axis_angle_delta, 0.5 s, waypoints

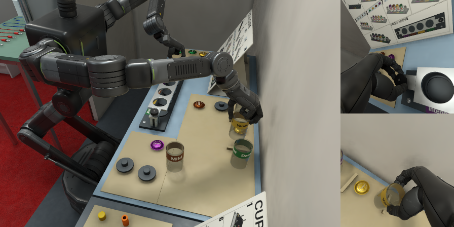R 711 -158 124, 0 0 -100, 100 1 0, 48, tips 14 14 124, 23 77 125, 6 77 125, -10 43 55, -22 42 50. L 393 242 76, -1 0 -100, -81 -59 1, 19, tips 23 -29 124, 27 -65 125, 5 -62 124, -9 -41 58, -21 -40 53. Base. Camera 630 -805 660, -19 74 -65, 97 25 0

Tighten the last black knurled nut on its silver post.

right position: 0.0 0.0 0.1; rotation: 0.91 -0.39 -0.11 0.1; gripper: 3.4; thumb: 0.4 4.6 -1.5; index: -0.2 -2.5 -0.6; middle: 0.0 -2.3 -0.7; ring: 0.0 -0.1 0.1; little: 0.0 0.0 0.0
left position: 0.2 -0.2 0.0; rotation: -0.01 -0.01 -1.00 35.6; gripper: 0.4; thumb: -0.7 -4.1 -2.1; index: -0.6 2.4 -1.0; middle: 0.1 1.5 -0.8; ring: -0.1 -0.1 -0.2; little: 0.0 -0.1 -0.1
base: 0.0 0.0 0.0
